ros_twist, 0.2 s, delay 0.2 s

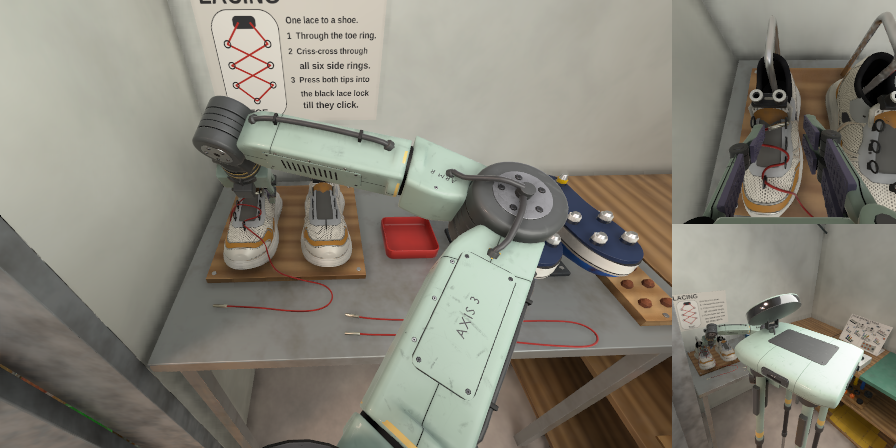R 792 -18 145, 58 -9 -81, -22 -97 -5, 48. Base. Head -17 41. Camera 237 -25 517, 72 -22 -66, -29 -96 0

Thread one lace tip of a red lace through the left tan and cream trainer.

twist: {linear: {x: 0.002, y: -0.035, z: 0.001}, angular: {x: 0.08, y: -0.03, z: 0.07}}
gripper: {position: 0.048}
cmd_vel: {linear: {x: 0.000, y: 0.000}, angular: {z: 0.00}}
head: {pan: 0.00, tilt: 0.00}
